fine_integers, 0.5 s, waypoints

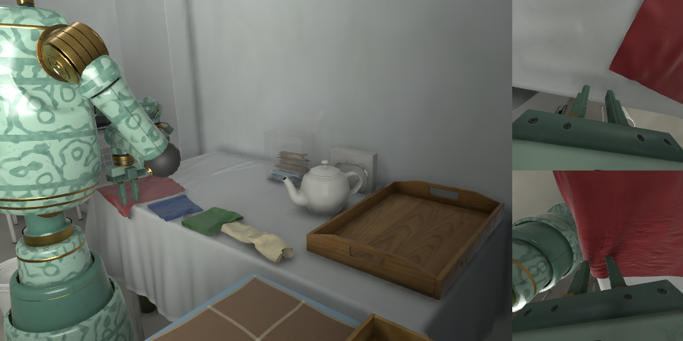R 263 18 13, 0 0 -100, 100 -1 0, 30. L 511 230 40, 1 -1 -100, -100 0 -1, 30. Base. Camera -334 -1142 495, 68 66 -31, 69 -72 -5
26265,1807,1307,-22278,-22119,-61,3046,51058,23005,4022,22194,-22233,128,2998,0,0,0

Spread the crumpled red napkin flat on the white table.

26245,1835,2604,-22256,-22092,5,3032,51075,23005,4016,22186,-22231,122,2998,0,11,-2
